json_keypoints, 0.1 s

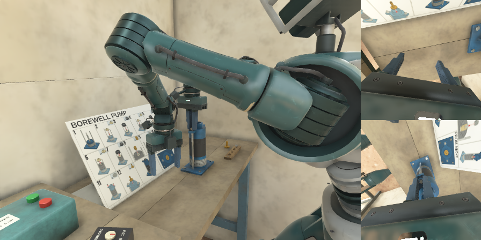R 443 -99 193, 1 -1 -100, 100 -10 1, 12. L 439 94 100, 1 -1 -100, -39 -92 0, 82. Base. Camera 37 639 410, 52 -83 -22, -85 -52 -3
{"right": {"points": [441.2, -98.1, 313.4, 427.0, -97.8, 193.2, 458.7, -100.9, 193.6]}, "left": {"points": [437.8, 94.8, 219.6, 419.2, 47.3, 99.7, 458.4, 141.0, 99.5]}, "base": [0.0, 0.0, 0.000]}

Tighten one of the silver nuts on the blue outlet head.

{"right": {"points": [440.2, -98.7, 313.4, 421.8, -98.6, 193.0, 463.4, -102.7, 193.9]}, "left": {"points": [437.7, 94.7, 219.9, 419.2, 47.3, 100.0, 458.4, 141.0, 99.8]}, "base": [-0.2, 0.0, 0.000]}
